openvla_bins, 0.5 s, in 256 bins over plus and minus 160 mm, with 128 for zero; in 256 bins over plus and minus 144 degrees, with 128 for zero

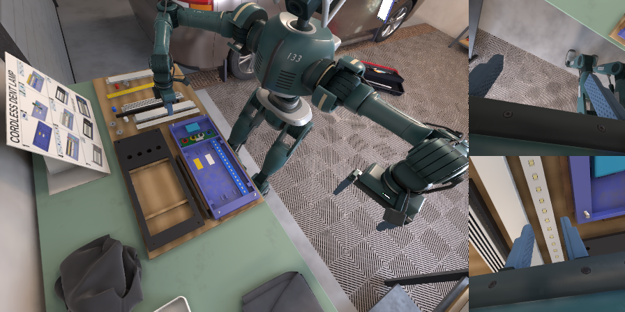R -276 -197 904, -12 56 82, 47 76 -45, 36. L 305 126 525, -12 56 82, -69 -64 34, 110. Base. Camera 1564, 12 -56 -82

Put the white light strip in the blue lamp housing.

125 133 138 128 128 128 84 128 128 128 128 128 128 255 128 128 128
